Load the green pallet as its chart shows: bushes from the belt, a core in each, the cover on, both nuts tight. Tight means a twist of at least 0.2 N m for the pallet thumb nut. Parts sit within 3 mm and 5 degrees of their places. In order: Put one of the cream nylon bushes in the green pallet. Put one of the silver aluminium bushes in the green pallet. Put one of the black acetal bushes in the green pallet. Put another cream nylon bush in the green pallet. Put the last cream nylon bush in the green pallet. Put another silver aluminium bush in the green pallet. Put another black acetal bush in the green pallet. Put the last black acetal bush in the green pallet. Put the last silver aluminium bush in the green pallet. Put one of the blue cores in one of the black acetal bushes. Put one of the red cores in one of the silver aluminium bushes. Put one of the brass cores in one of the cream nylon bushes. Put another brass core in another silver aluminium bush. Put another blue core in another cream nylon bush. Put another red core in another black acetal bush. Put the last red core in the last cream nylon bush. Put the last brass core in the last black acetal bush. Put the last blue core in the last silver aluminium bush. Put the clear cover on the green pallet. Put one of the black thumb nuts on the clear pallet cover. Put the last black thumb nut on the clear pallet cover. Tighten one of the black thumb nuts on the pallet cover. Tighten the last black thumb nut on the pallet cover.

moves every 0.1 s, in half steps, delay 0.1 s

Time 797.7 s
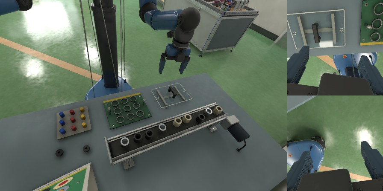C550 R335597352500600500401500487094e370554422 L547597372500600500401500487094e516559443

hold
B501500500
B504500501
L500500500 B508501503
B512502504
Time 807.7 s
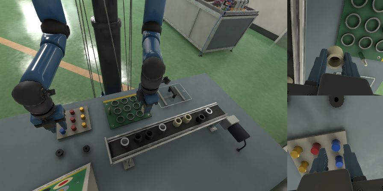C550 R428638311500600500408500461032e418568389 L510624333501600500461500592030e519567413

L394520491
L406518492
L428514494
L456508495
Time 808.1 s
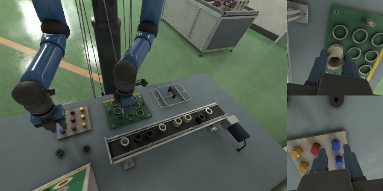C550 R428638311500600500408500461032e418568389 L491628332501600500461500592030e515566408

L480504499
hold
hold
hold
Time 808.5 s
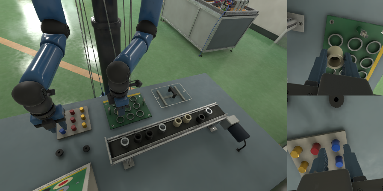C550 R428638311500600500408500461032e418568389 L490628332500600500461500592030e514566408

hold
R500500500 L500498498
hold
hold
hold
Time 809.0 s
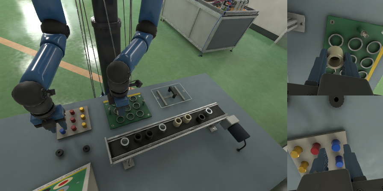C550 R428638311500600500408500461032e418568389 L490628331501600500461500592030e514566407

L500518500
L498540502
L498556502
L498562500498500502500
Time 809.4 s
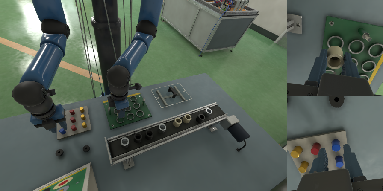C550 R428638311500600500408500461032e418568389 L490636332501600500461500592030e513566407

L500548500
L500530500
L500522502
L500516502
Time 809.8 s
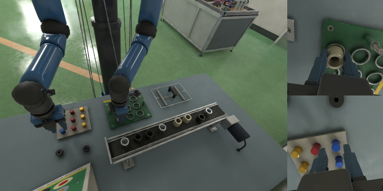C550 R428638311500600500408500461032e418568389 L490644332500600500461500592030e513566406

L500510500
hold
hold
L500500500
hold
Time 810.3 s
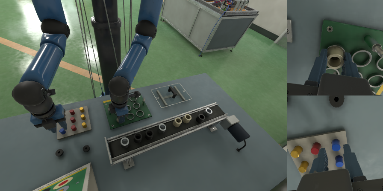C550 R428638311500600500408500461032e418568389 L490645332500600500461500592030e513566405

hold
hold
L500500500500500500516
hold
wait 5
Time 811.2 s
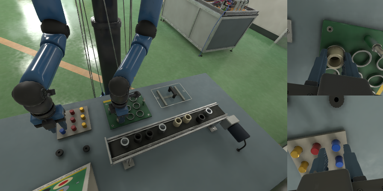C550 R428638311500600500408500461032e418568389 L490645332500600500461500592030e513566405

hold
hold
hold
L500498500
L504482500
